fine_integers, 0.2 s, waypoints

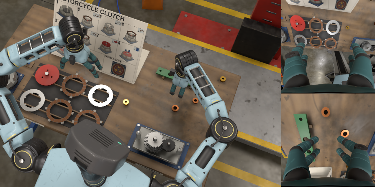R 572 -160 80, -1 1 -100, -99 10 2, 45, tips 19 -31 131, 19 31 131, -19 31 131, -19 -31 131. L 433 200 307, 0 0 -100, 0 -100 0, 112, tips 19 66 131, 19 -66 131, -19 -66 131, -19 66 131. Base. Camera -161 -191 1466, 43 12 -90, 29 -96 1
57155,-16018,7972,20995,-23297,-258,4550,1854,-3101,13103,1857,3069,13102,-1857,3094,13097,-1857,-3091,13084,43314,19971,30733,31408,13,49,11170,1857,6610,13105,1857,-6606,13105,-1857,-6606,13105,-1857,6613,13102,0,0,0

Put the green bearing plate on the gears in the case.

61476,-16570,7293,21202,-23219,-2,4583,1854,-3075,13136,1857,3109,13106,-1857,3136,13102,-1857,-3131,13088,43319,20014,30726,31402,14,46,11170,1858,6610,13105,1857,-6606,13105,-1857,-6606,13105,-1857,6613,13102,17,7,0
